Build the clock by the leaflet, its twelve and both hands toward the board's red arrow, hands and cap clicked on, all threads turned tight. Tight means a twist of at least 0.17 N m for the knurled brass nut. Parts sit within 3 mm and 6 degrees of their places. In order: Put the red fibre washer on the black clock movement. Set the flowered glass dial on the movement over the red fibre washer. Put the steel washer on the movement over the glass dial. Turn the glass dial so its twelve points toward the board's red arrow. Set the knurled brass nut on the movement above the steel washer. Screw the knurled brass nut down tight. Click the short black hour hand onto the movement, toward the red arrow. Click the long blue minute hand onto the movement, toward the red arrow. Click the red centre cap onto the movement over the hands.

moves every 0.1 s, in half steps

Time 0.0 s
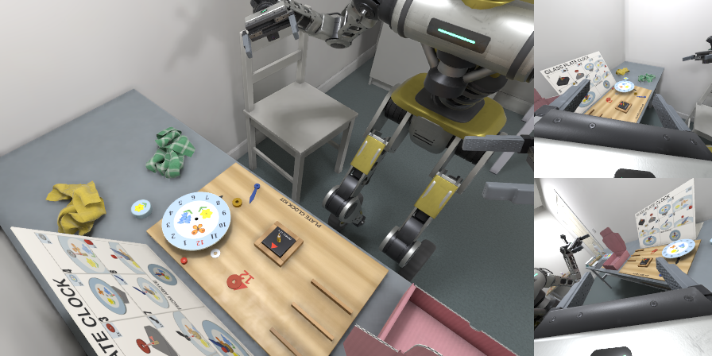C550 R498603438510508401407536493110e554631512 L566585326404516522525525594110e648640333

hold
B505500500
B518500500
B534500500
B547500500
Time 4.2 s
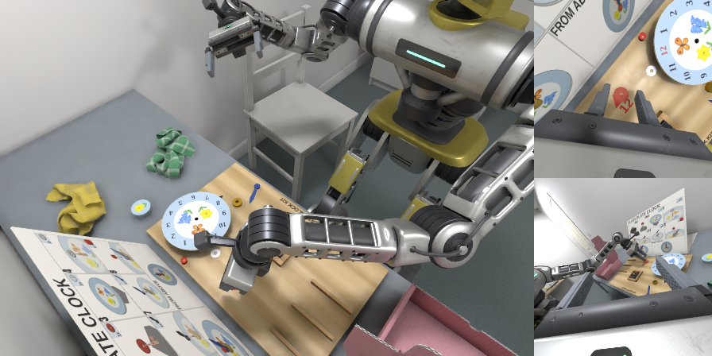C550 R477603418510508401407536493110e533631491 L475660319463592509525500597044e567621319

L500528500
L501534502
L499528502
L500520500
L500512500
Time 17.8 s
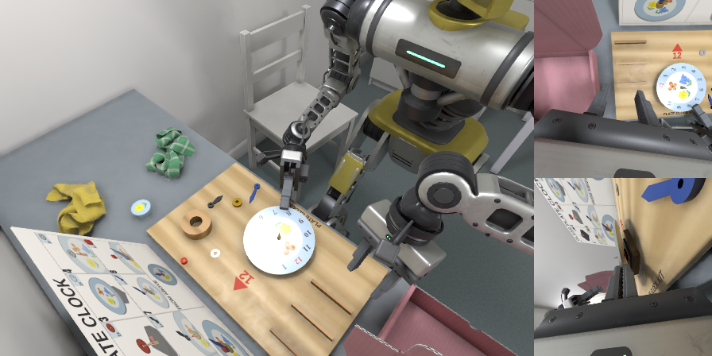C550 R504659357482516403503599515003e553645471 L534631304473595482446500584044e614588283

R501498498500500500522 L452510521499508502496
R500498500 L428518533499512504500
R500500500500500500516 L411522538499516504496
R500502500 L404526542501516504500
R499500502 L404530542498516506500
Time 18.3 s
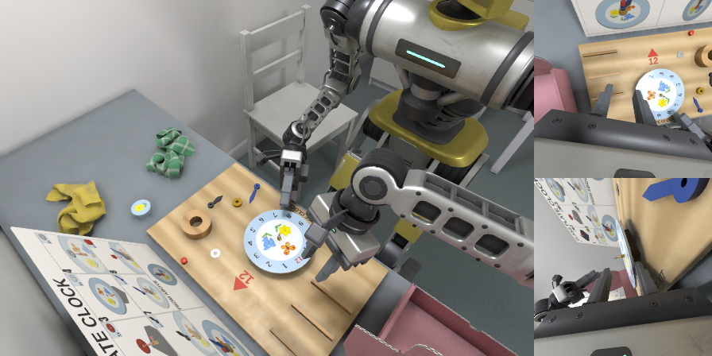C550 R504658357482516403503599516041e554646470 L515636312469594485455499589036e596591286

R503500509 L404532542498516508500
R503498520 L404532542498518506500
R495488530 L404534542498518506500
R483476537 L406536541498516508497
R463464541 L406540541498516508500
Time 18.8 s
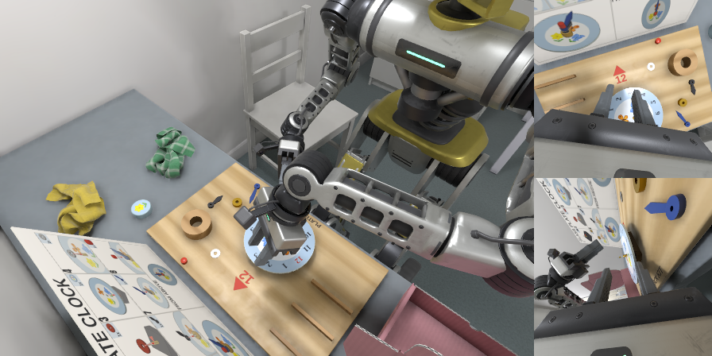C550 R502655364482516403503599516041e553642476 L487646324462592490471499596033e575597297

R443454544 L409542540498516508500
R429456550 L409546540498516508500
R424464550 L416548537498516508500
R433478543 L431544529496514505500
R451490531 L451538519497510503500
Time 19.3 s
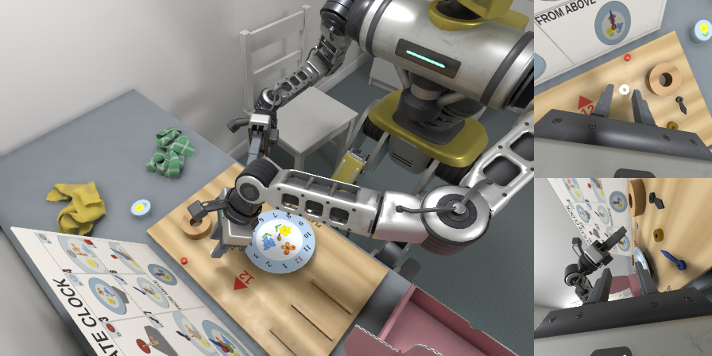C550 R485646376483516403503599516041e542638484 L466658334457590493484500599033e559602313

R474496517 L474524509499504504500
L491512502
R498500499
hold
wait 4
R500502500
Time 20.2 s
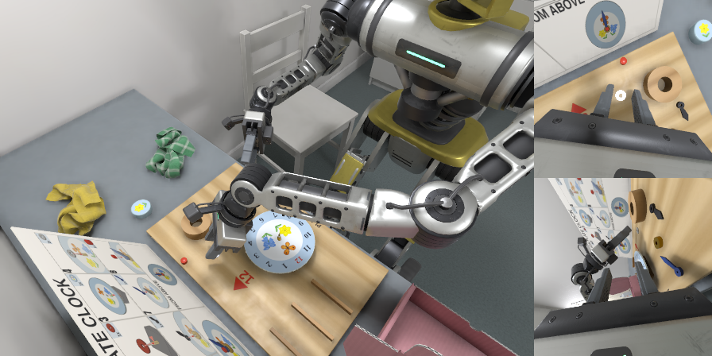C550 R482646377482516403503599516041e540638484 L464661334455589493485500599033e557603317

hold
hold
hold
L502512501
L502522501
L500528500
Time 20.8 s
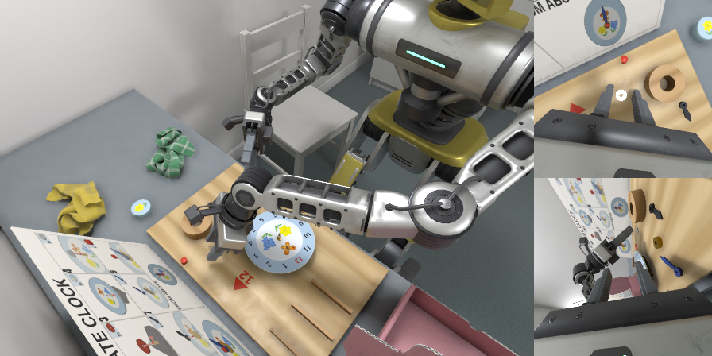C550 R482646377482516403503599516041e540638484 L464663334455589493485500599033e558604317

L498524501
L500518500
L500510500
L500504500
hold
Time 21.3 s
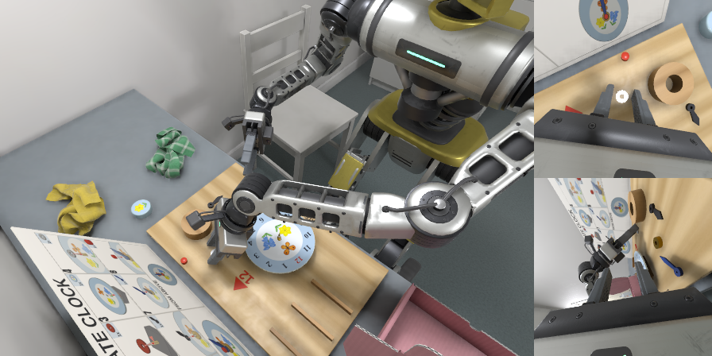C550 R482646377482516403503599516041e540638484 L464667334455589493485500599033e557606319

L500502500500500500496
L500502500
L500502500500500500496
hold
L500502500500500500496
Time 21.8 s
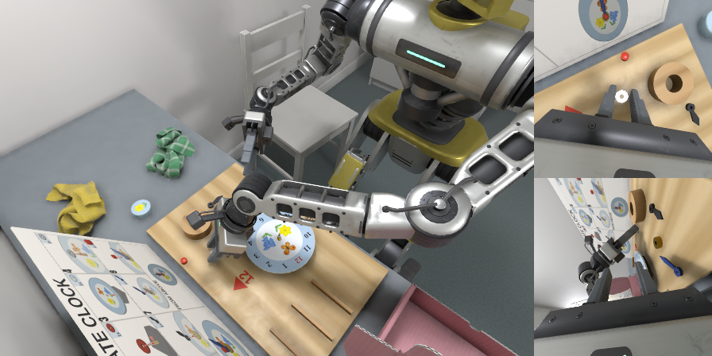C550 R482646377482516403503599516041e540638484 L464667334455589493485500599025e557606319

hold
L500502500500500500496
hold
L500502500501500498496
hold
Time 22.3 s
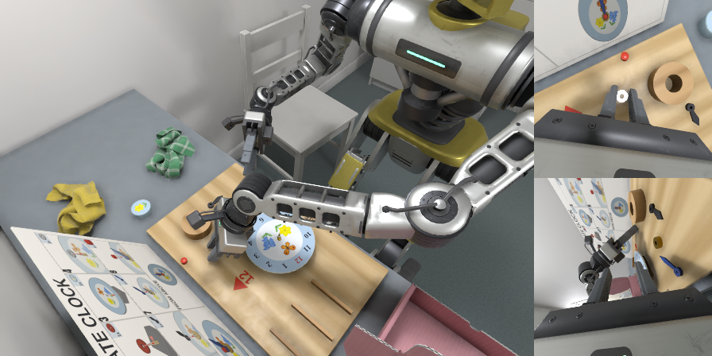C550 R482646377482516403503599516041e540638484 L464667334455589493485500599020e557606319

L500502500500500500505
hold
hold
L510486501
L524468503
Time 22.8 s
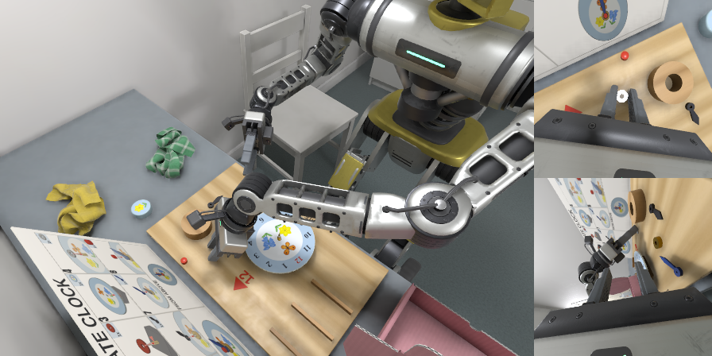C550 R482646377482516403503599516041e540638484 L464667334455589493485500599020e558606318

L550454507
L576452512
L592458513
L600466515e555484441
L597476517
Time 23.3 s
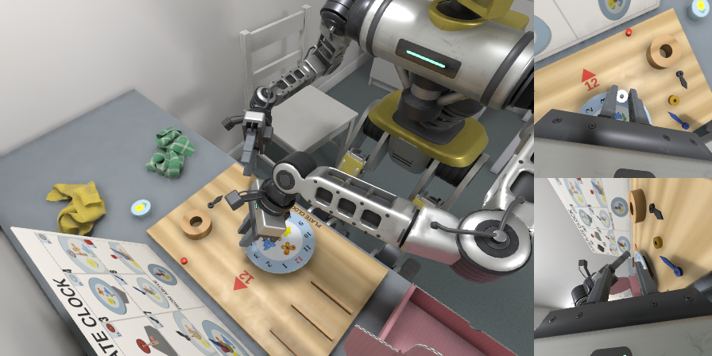C550 R482646377482516403503599516041e540638484 L485655337454589493485500599020e570602302

L586482513
L564492509
L540500506
L520504504
L506506502
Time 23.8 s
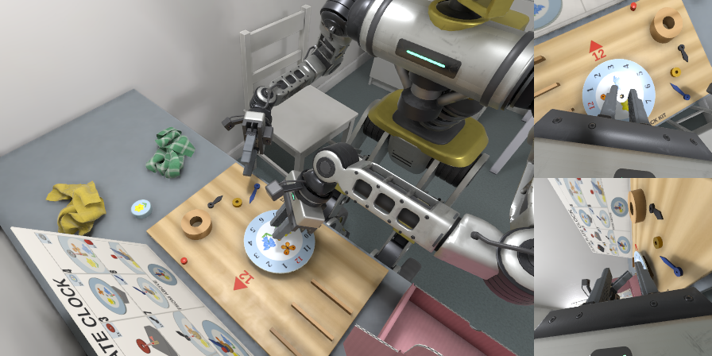C550 R482646377482516403503599516041e540638484 L499653340455589493485500599020e579602296

hold
hold
hold
L502506501
L502512501
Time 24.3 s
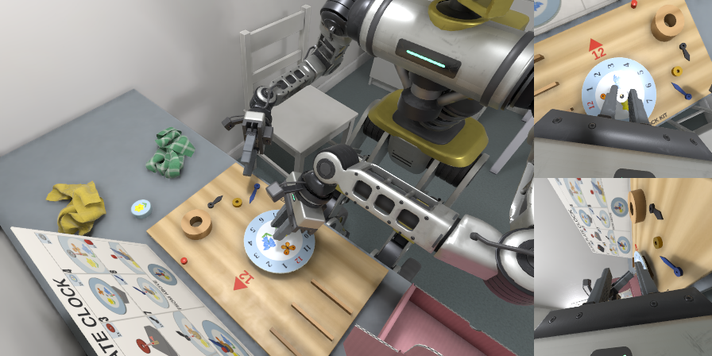C550 R482646377482516403503599516041e540638484 L500654340455589493485500599020e579602296

L502518501
L500522500
L500524500
L500524500
L500518500
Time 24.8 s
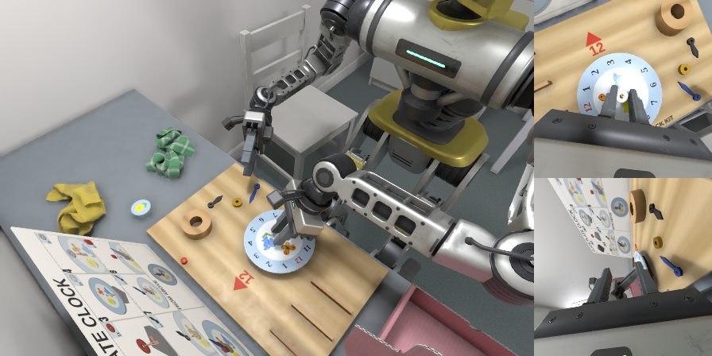C550 R482646377482516403503599516041e540638484 L500660340455589493485500599020e579605297

L500512500
hold
L500502500
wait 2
L500500500500500500515
hold
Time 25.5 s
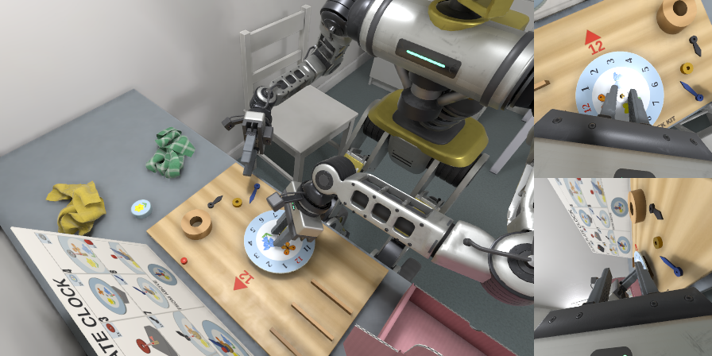C550 R482646377482516403503599516041e540638484 L500661340455589493485500599031e579606297

hold
hold
L500498500501500498500
L500496500502500494500
L500496500502500486500
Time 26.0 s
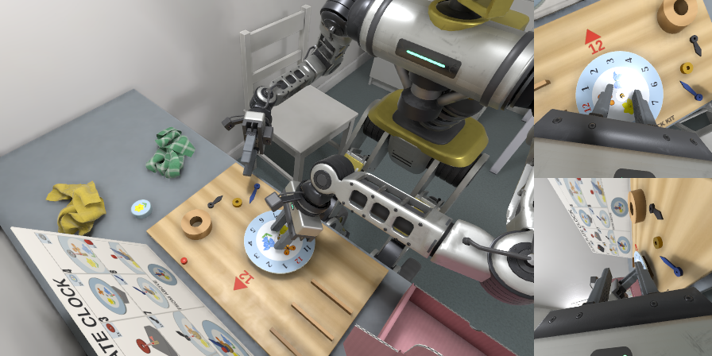C550 R482646377482516403503599516041e540638484 L500660340458590494485500599035e579606297

L502500501503500476500
L504502501505500470500
L504502501503500468500
L504502501504500466500
L506502502506500466500
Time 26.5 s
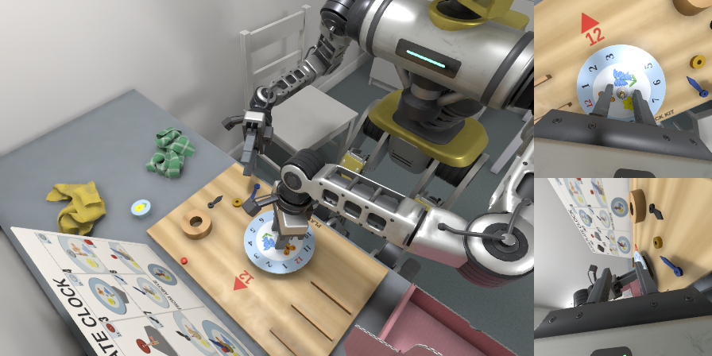C550 R482646377482516403503599516041e540638484 L501661340485599498485500599035e571602302

L506502500505500470500
L504504499503500476500
L502506501502500486500
L500508500502500494500
L500508500501514498500
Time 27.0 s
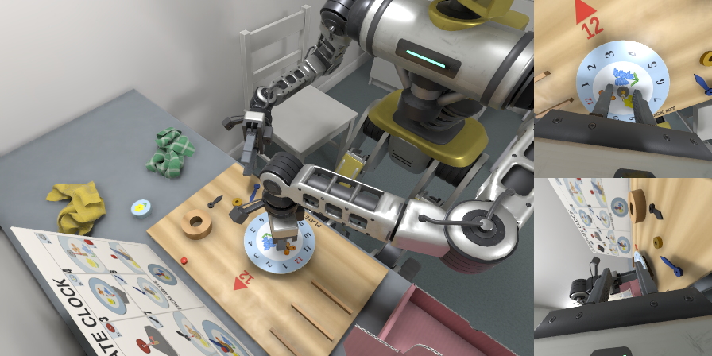C550 R482646377482516403503599516041e540638484 L501662340500600500486500599035e565601307

L500504500500538500500
L500504500500560500500
R500500500 L500504500500574500500
L500504500500582500500
L500504500500586500500
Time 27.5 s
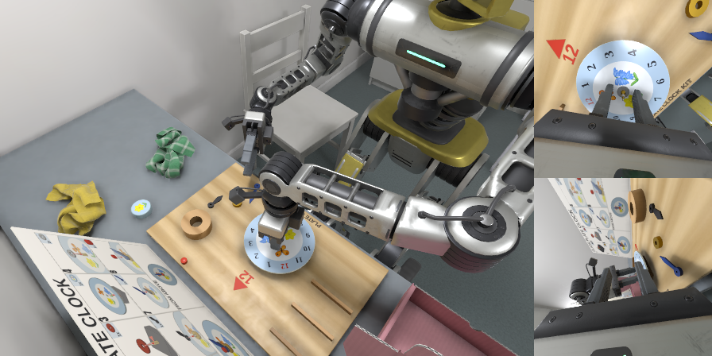C550 R482646377482516403503599516041e540638484 L501662340500600500545500589035e565599306

L500504500500586500500
L500504500500586500500
L500504500500580500500
L500504500500570500500
L499504502500550500500
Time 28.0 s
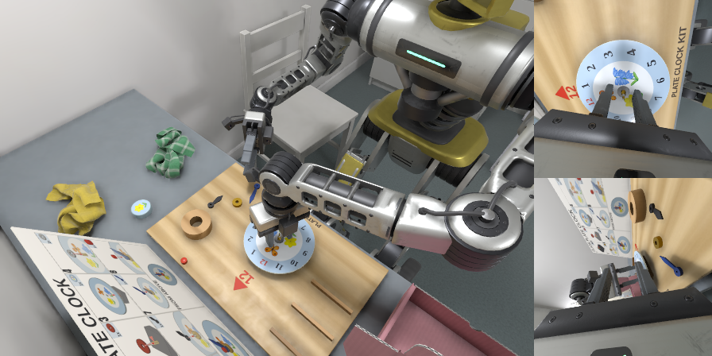C550 R483646377482516403503599516041e540638484 L501662340500600500592500540035e564597306

L499504502500526500500
hold
hold
R498498499501492504500 L502486501
R499496498503486511500 L502466499500498500500
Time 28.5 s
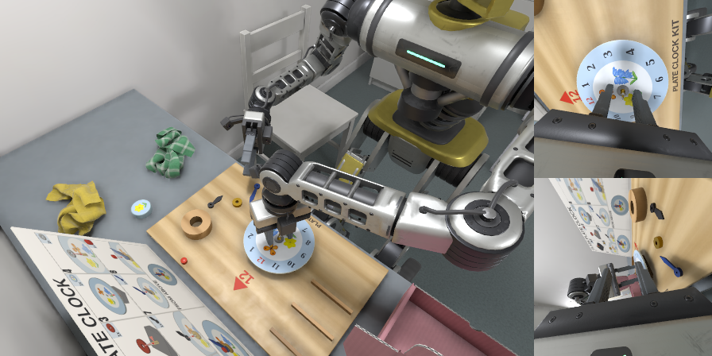C550 R482646377484516403501599516041e540638484 L502661340500600500594500533035e564596306

R497494497507478519500 L503448490499492504500
R495494494508474521495 L504438478498484506500
R494494492508472523500 L510436461497474510500
R494498492510470524500 L512440452495468511500
R497500491510470524500 L516444446494464513500
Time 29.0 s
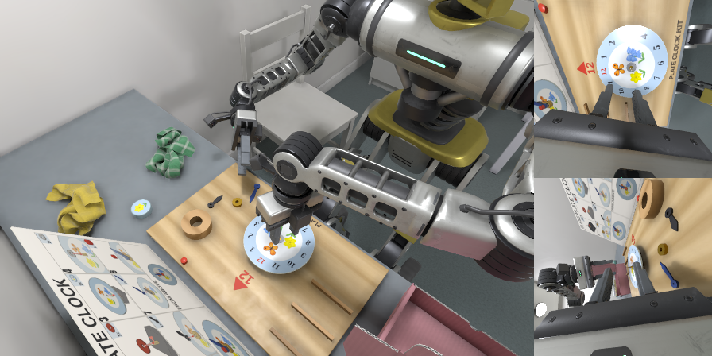C550 R481645375506523403475595521036e526637484 L504644331493600496585508552035e570589299

R494500492510472524500 L517446444496464513500
R494502492510472524500 L515446442498464514500
R494502492510470524500 L515446442497464516500
R494504492508470523500 L515446442497464516500
R494506492508472523500 L517446443500464515500
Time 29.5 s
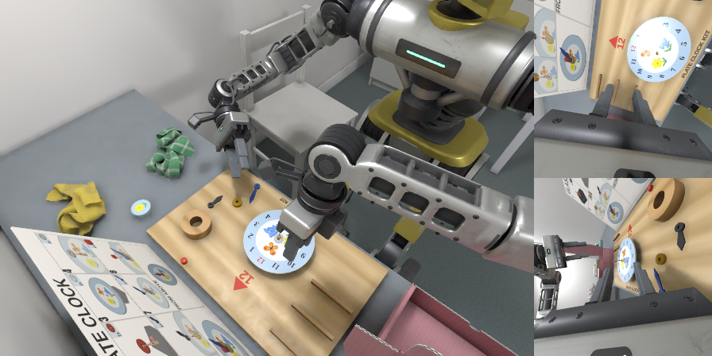C550 R480645373524532408452586518036e511634480 L508631318482598490564519575035e582582291

R496506493510472524500 L518448441500464515500
R495506494510472524500 L516450440501464517500
R495508494510472524500 L516452438501464517500
R495510494510470524500 L516454440501466517500
R497510495510470524500 L514462446502472515500
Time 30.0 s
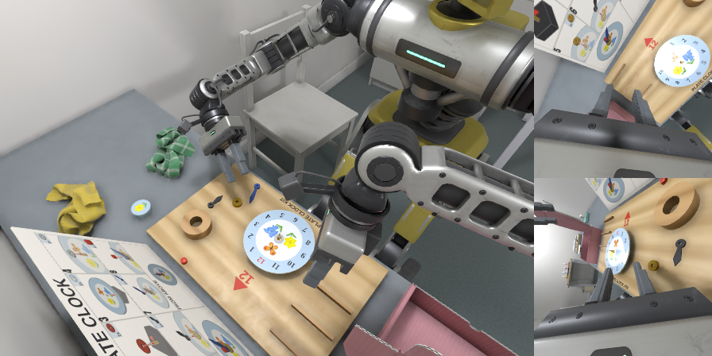C550 R478647371539548422429570508036e498631474 L513617300471594483529526592035e594578286

R497508495508472523500 L513474456501480511500
R497508495508472523500 L507488475501490504500
R497510497510472524500 L502496492
R497510497510472524500
R497510497510472524500 L500502500500500500500
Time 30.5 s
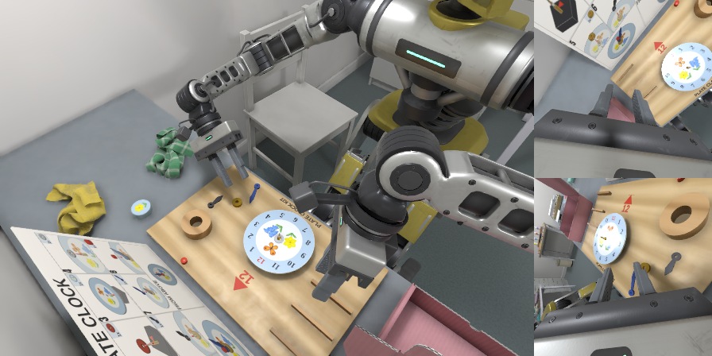C550 R478650370545562436417555494036e489627467 L514614296469593481522526594035e599577284

R497508495510470524500
R499510498508470521500
R499510498508472521500 L500500500
R499510498510472524500
R499510498509472526500
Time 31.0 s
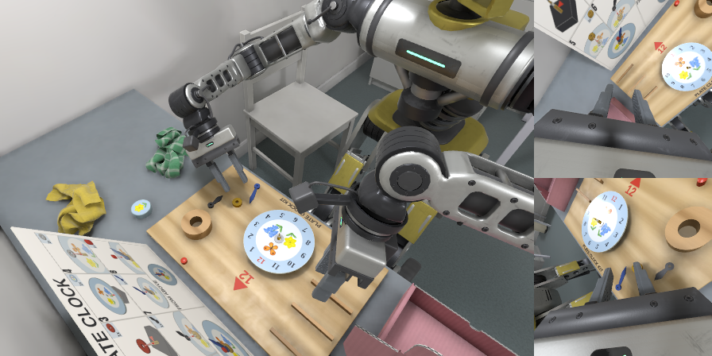C550 R477652370545578456411536472036e483625459 L514614296469593481522526594035e599577284

R499510498508472523500
R499510498508470523500
R499510498510470524500
R499510498510472524500
R499510498508472523500
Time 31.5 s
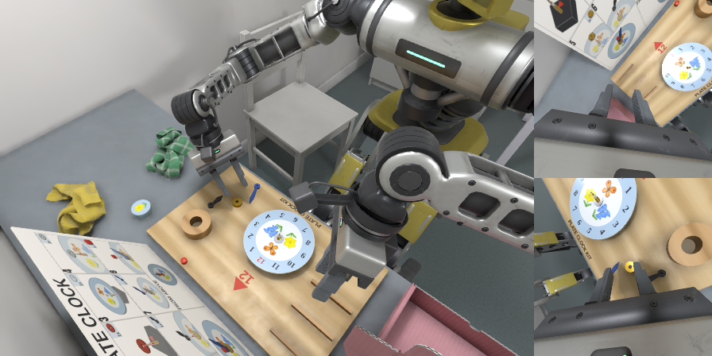C550 R477655369536589474415520451036e479623451 L514614296469593481522526594035e599577284

R500510500508472523500
R500510500510472524500
R499510498510472524500
R499510498510470524500
R500510500510470524500
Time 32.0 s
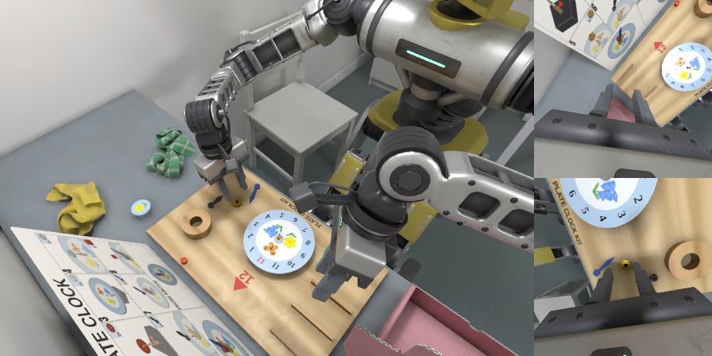C550 R477658369520597489429507430036e477621444 L514614296469593481522526594035e599577284

R500510500508472523500
R500512500508472523500
R500512500508472521500
R501510498507476519500e491486487
R498510499506482514500e490486491
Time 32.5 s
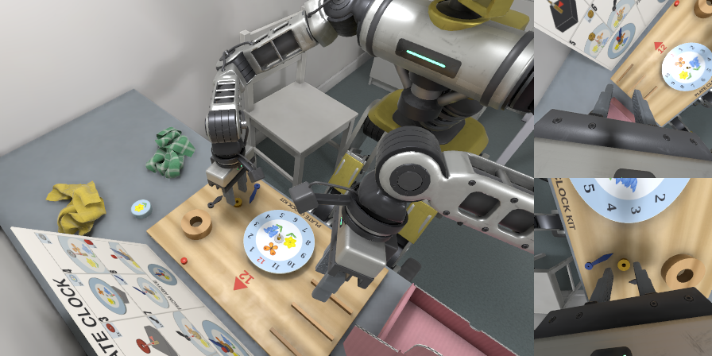C550 R477661368502600499447501415036e475619440 L514614296469593481522526594035e599577284

R498508501503490509500
R500506500
hold
hold
hold
R500508500
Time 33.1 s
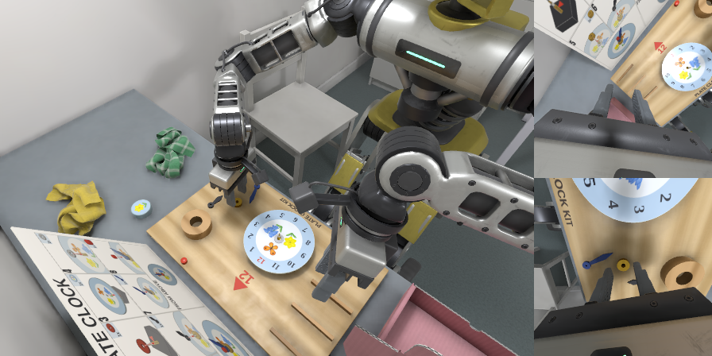C550 R476662368500600500449500414036e475619440 L514614296469593481522526594035e599577284

R500518500
R498524499
R498524499
R500518500
R502512501
